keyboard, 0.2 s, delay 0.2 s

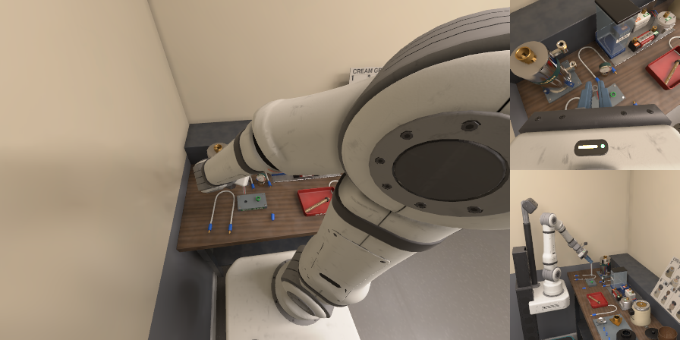R -45 467 404, 26 71 65, 93 0 -37, 11. Camera 657, 0 75 67, 100 0 0

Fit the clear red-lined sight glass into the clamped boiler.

> a8 r32 w35 q6 x3
